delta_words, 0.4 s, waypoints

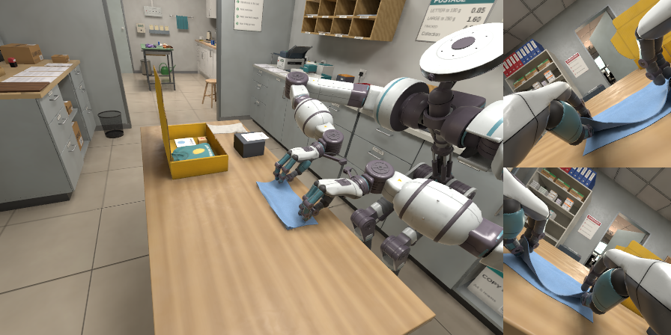R 156 490 743, -53 81 -25, -73 -59 -35, 4, tips 21 47 152, 30 71 154, 6 71 154. L 209 491 559, -55 81 -22, 75 59 30, 0, tips 21 -48 153, 30 -69 155, 6 -69 154. Base. Camera 525, 4 52 86, 100 -7 0

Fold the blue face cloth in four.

R up 3 tipaway 0 open 13t500493501i499505500m500505500 L right 1 up 3 away 1 tipaway 0 open 10t500504500i499496499m500495500 B500500500
